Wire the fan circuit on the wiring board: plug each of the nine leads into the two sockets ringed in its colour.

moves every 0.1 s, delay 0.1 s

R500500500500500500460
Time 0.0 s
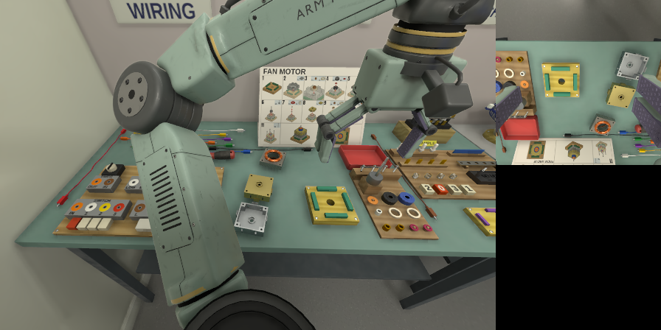C544 R547553311500600500400500502120e468535318

R496498508502500497460
R491495520505499493460
R483492537509499488460e466512489
R477489551514498482460e450511476
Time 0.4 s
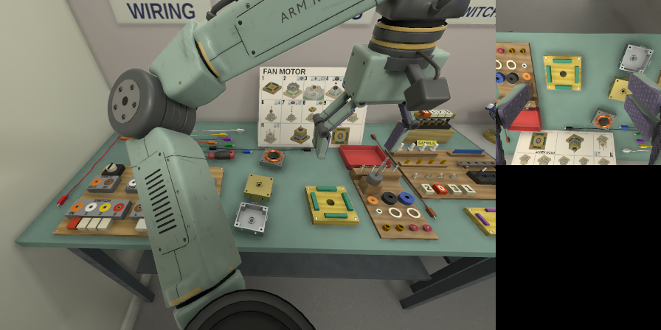C544 R544552317507600505400507501102e465537318

R472486559516498480460e446518473
R470484563517498478460e454531481
R471485563517498479460e464542490
R472486562517497479460e471546494
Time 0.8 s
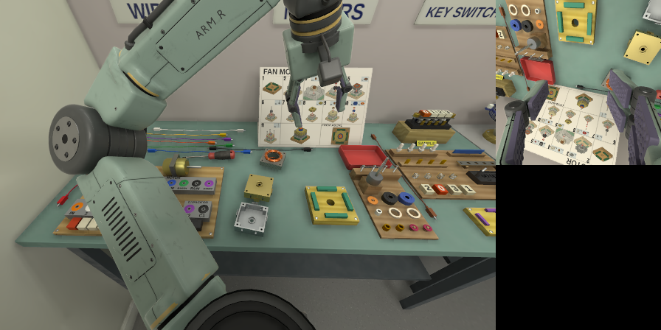C543 R533546342535590526406535503065e446546310

R471485562518497479460e477548496
R471484562518497478467e483547497
R471484562517498478500e493552504
R471484564517498478500
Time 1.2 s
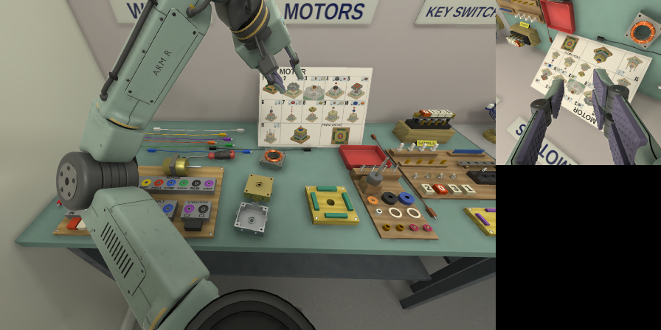C543 R521539367558567548421560512029e436564308

R472485562517497479500
R472485561518497479500
R474486554516497481500
R480490543512498485500e510527506
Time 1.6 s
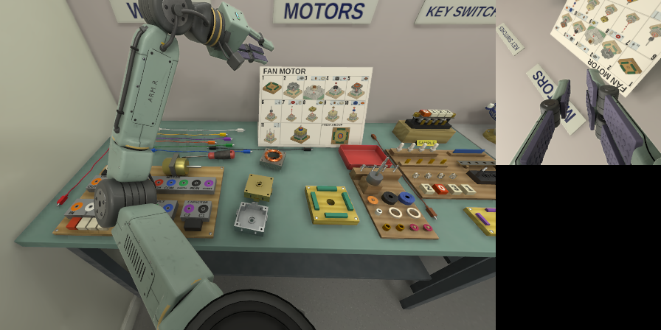C543 R508533393571534561441576526019e437584311

R488493527508498490500e506516503
hold
hold
hold
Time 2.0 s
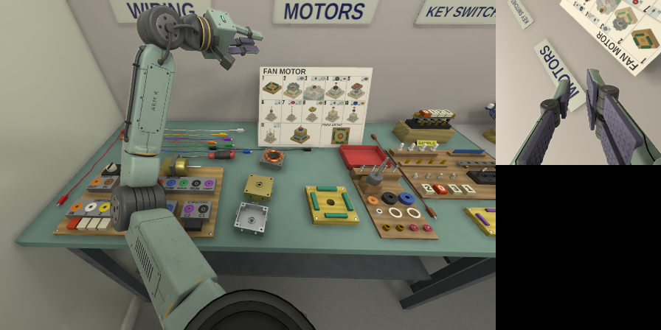C544 R504531402573520565449580533019e440592313

hold
R500501501
R501501502500500501500
R502503503501500504500
R503505505502499507500e506500505
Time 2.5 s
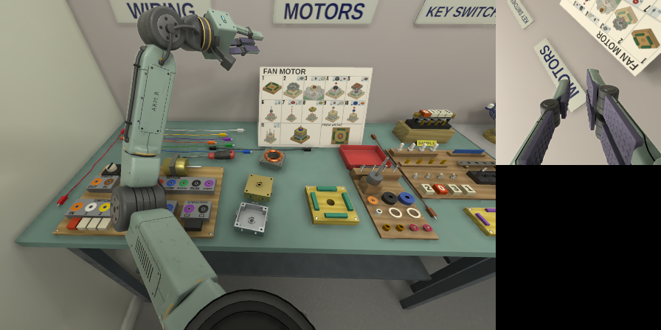C544 R504531402573520565449580532019e440592313

R503507507503498509500e508500507
R504509509504498512500e509499508
R503511510505497515500e511497510
R503511511505496517500e513497511
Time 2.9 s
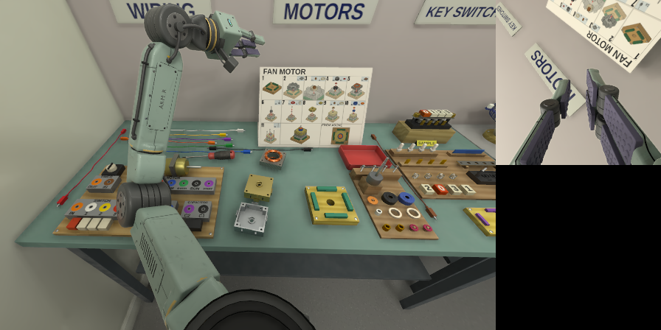C544 R505534405569527568439571535019e443591315

R503512513505496520500e517498513
R502513514505496522500e517496513
R500512514505495523500e519495514
R498511514504494525500e522494515
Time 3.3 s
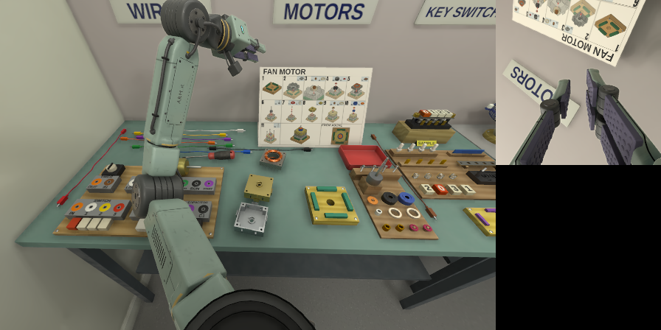C544 R506539410556539573420549535019e449590321

R496510513504493526500e525495516
R492506511504492527500e524495514
R482497510506489527500e518494510
R469483508511485527500e508491505
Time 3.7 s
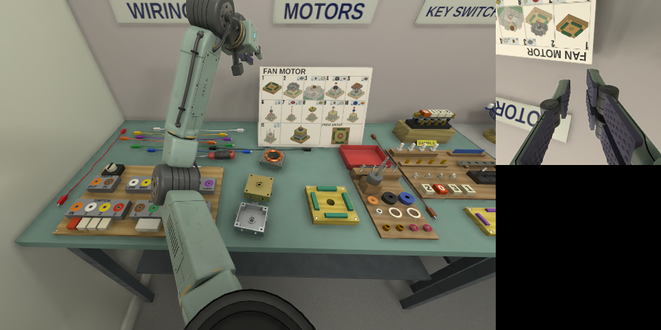C544 R505543416532551580405514529019e459589327

R459470504515481528500e498488500
R458458499517481528500e498487500
R467447496517484526500e510489505
R479440496515489524500e530491514
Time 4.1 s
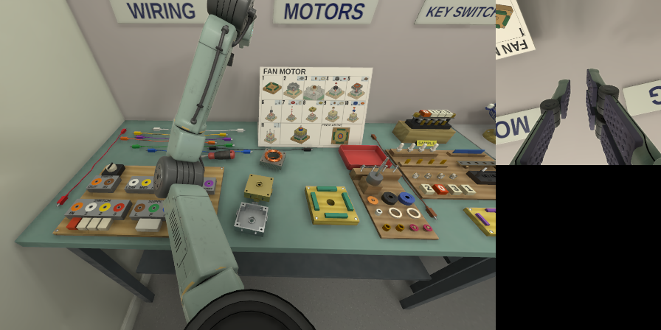C544 R490532418493540592404472505019e460584328

R486442496511492521500
R486453496506492519500
R482464495501492518500e546494515
R482483496495492517500e595514526
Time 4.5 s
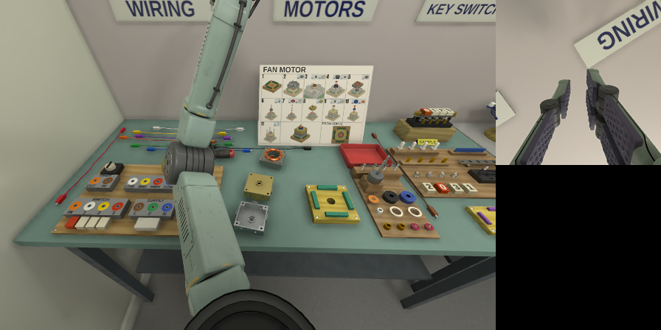C544 R482508416471520594418444486019e467575330

R487505501488492516500e596512518
R488518502484492516500e570504505
R490526501480493516500e561500501
R499537503476496516500e557499496
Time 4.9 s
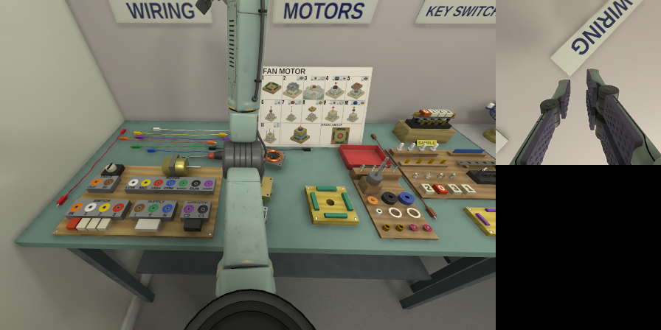C544 R475507415458524587435425489019e500579337

R509546504472499516500e558499492
R515552503469502517500e556499489
R521554501468505517500e553498486
R527557499466508517500e549499484
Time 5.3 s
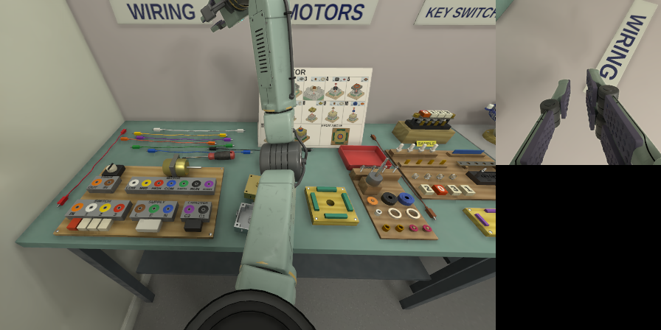C544 R477524416449544574454413519019e523579335

R533557497465510516500e545499482
R536553493466512516500e543499480
R538551491467514516500e541501478
R538545490469514515500e535500479
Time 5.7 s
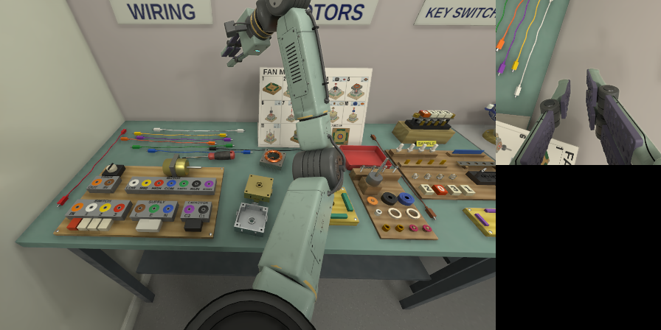C543 R489547414445563555480426564019e542579328

R538541488470515515500e533499478
R536536487473515514500e529499480
R534530487475514512500e524499481
R530525488478512511500e521499484
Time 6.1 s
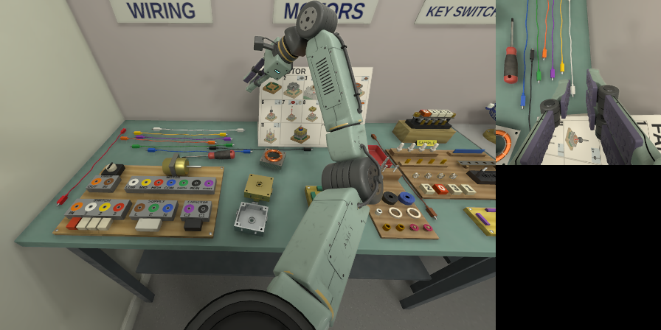C544 R505564409441571539510458590019e557579318

R527522489481512510500e518500484
R523517490484510508500e513500488
R519513491487508506500e512500490
R514510493490506505500e508499492
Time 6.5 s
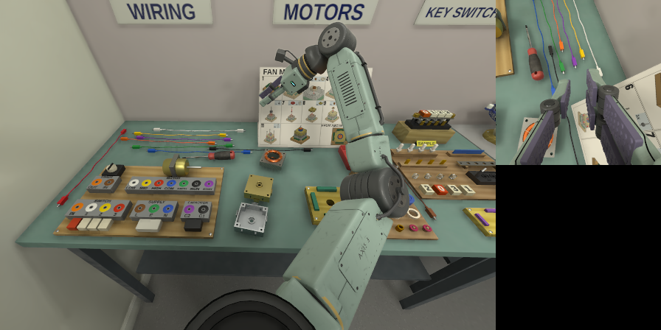C544 R516573405436571529530488595019e564580312

R510506495494504503500e507499492
R505504498496502502500
hold
hold
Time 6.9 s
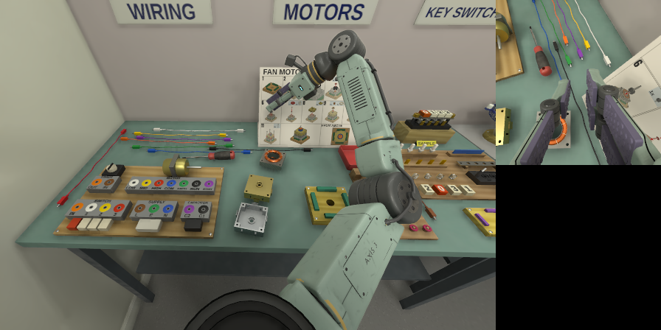C544 R521577402434571526537500593019e567580309

R500500500
hold
hold
B502504500
B504511500
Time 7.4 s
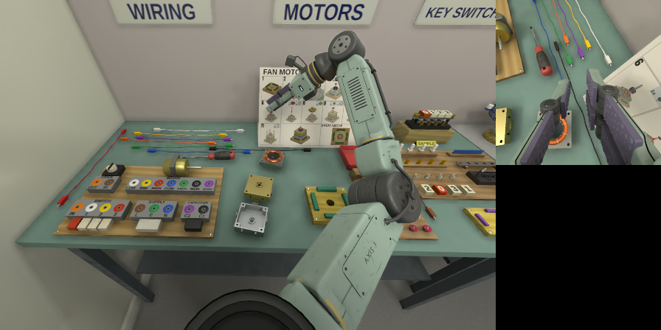C544 R521577403434571526537500593019e567580309

B507518500
B509524500
B512529500
B513534500
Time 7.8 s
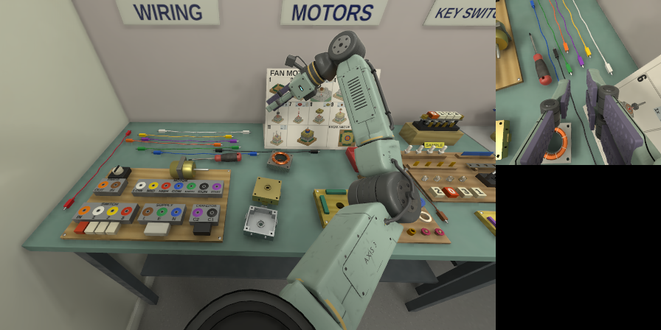C543 R521577403434571526537500593019e568580309

B515537500
B516540500
B517542500
B516543500
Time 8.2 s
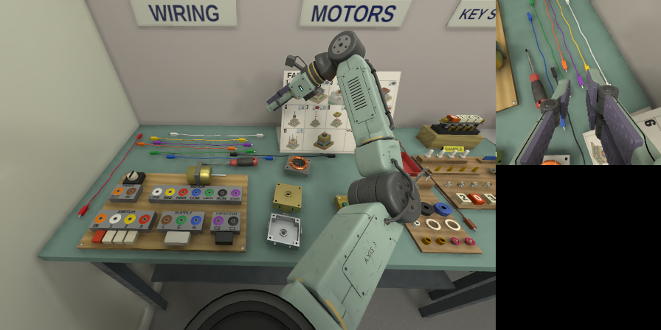C544 R521577403434571526537500593019e569580308

B516541500
B516540500
B515537500
B513533500
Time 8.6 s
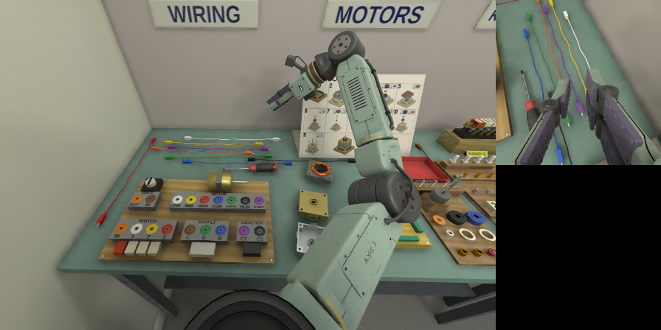C544 R521577402434571526537500593019e569580308

B510528500
B508522500
B506516500
B504509500
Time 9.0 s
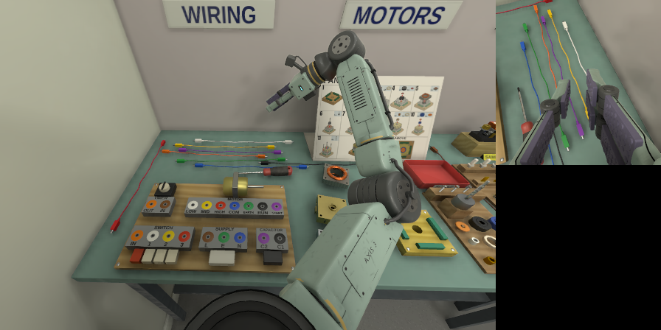C544 R521577403434571526537500593019e568580309

hold
hold
R500505499498499495500
R498513498496497488500
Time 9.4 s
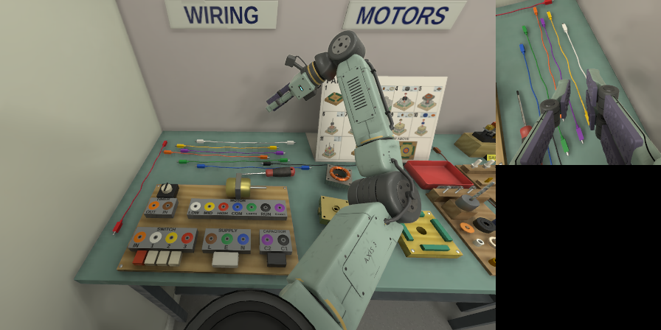C543 R521577402435571526537500593019e567580309

R496520497493495480500
R496525496491494474500
R495526496491493470500
R494527496491493469500e478470514
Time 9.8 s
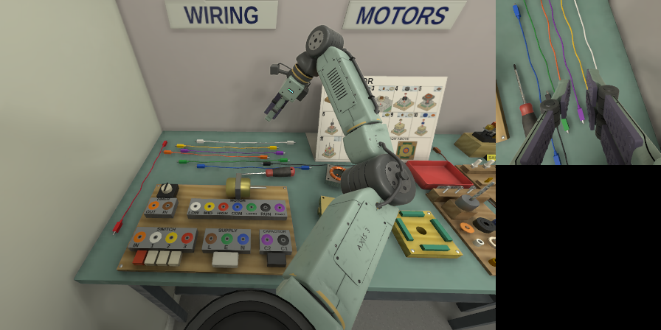C544 R520586401458590513530500595019e562573313

R494527496492493470500e478466512
R495527496493493470500e476467511
R494528496493493469500e473476513
R494528496494493469500e472488515
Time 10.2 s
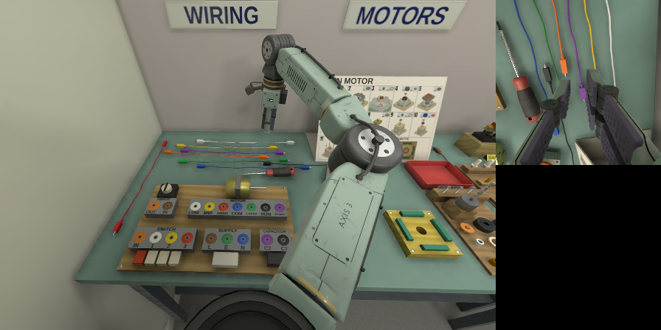C543 R517598400501600500519500598019e553560319

R494526496496494471500e474495515
R494524496497495475500e475494512
R495522496498496482500e481492508
R497519497499497489500e489496504
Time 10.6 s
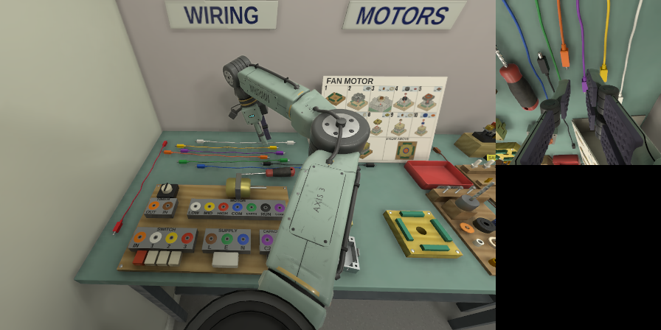C544 R515609398539592496511500599019e542556324

R499511498
R499504499500500499500
R500500500500500500500
hold
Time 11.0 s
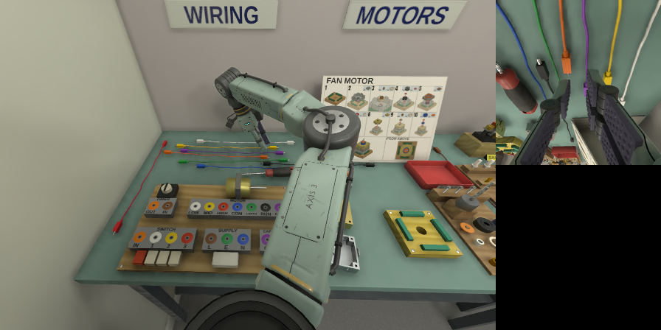C544 R514612397545589496510500600019e539556326

R503500499
R514503495
R526506491
R530508489
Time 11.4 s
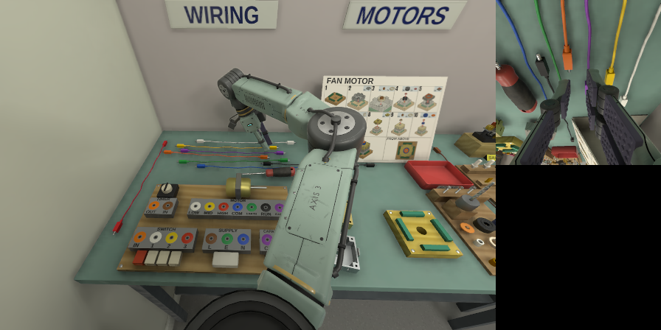C544 R518613396545589496509500600019e541556325

R526507490e520497487
R521507492
R516508494
R508513497
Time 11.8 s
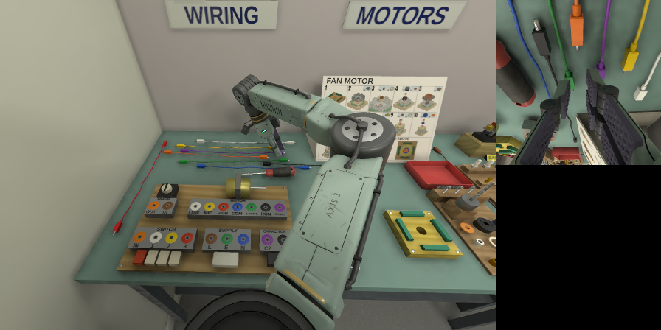C543 R529616392545589496509500600019e550555319

R503517499
R500515500
R499509501
R493510501
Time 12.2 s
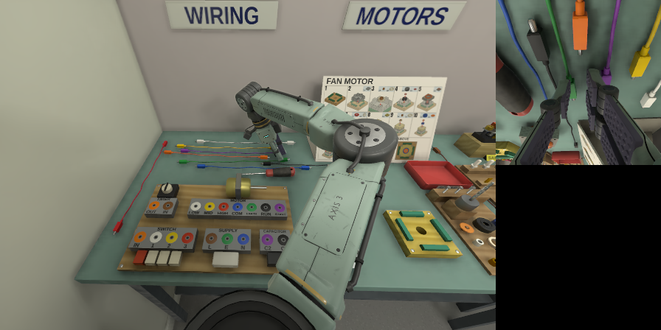C543 R530621392545589496509499600018e552558319

R487509502
R482509502
R478508502
R476508502e488502508
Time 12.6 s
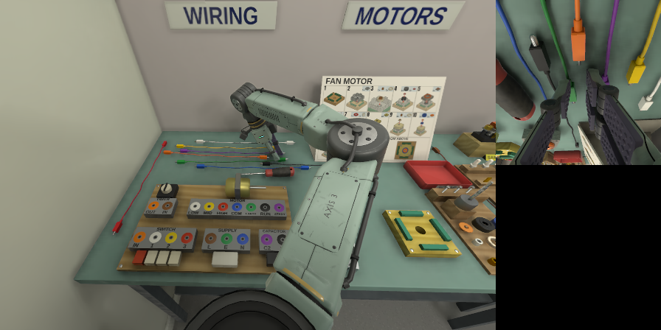C543 R526621392546588496510499599018e549559321

R477508503e487500508
R477508502e488503508
R477508502
R484508501
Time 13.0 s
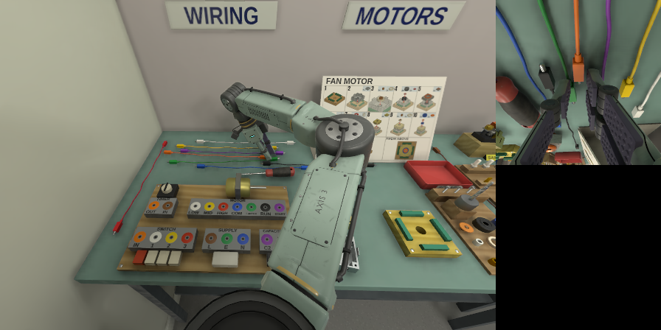C543 R518621393547588497510498599018e545558324

R490508501
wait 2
R493509500
R493510500
R500501501500500500500
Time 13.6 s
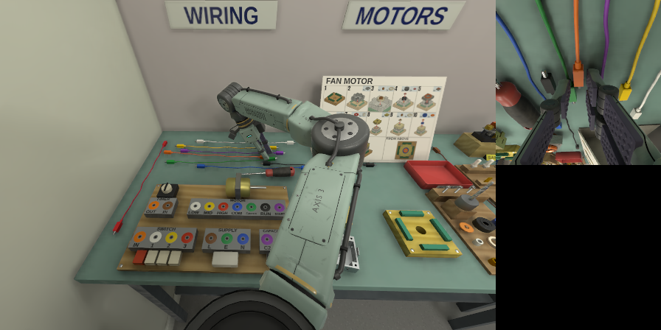C543 R517621393547588497511498599018e543559325

hold
hold
hold
hold
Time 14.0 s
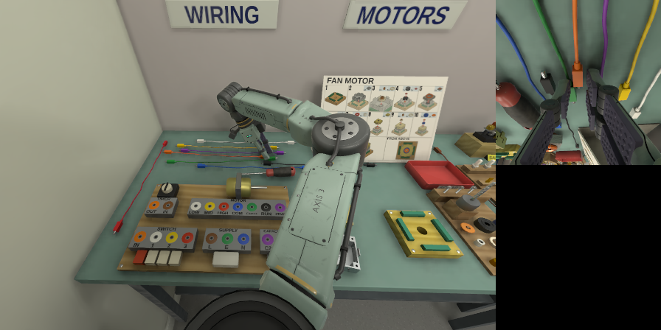C543 R517621393547588497511498599019e543558324

hold
R495502500499499502500
R492502500498498503481
R493502500498498502500
hold
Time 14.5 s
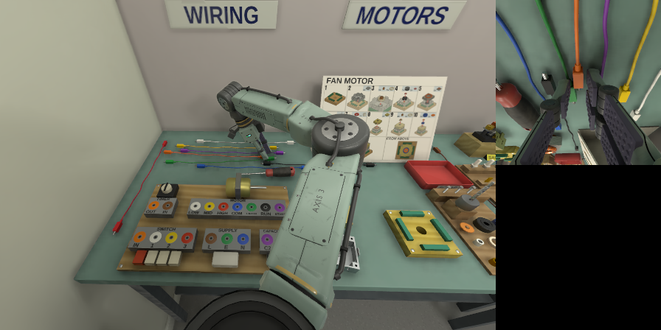C543 R515621393545589496510499600018e543559324

hold
hold
hold
hold
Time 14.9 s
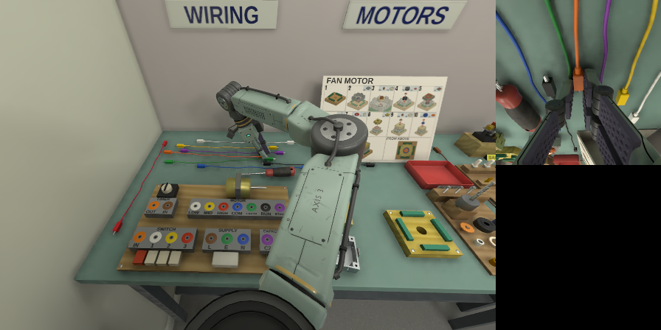C543 R515621393545589496509500600010e543559325

hold
R492491500
R483479501
R473463503
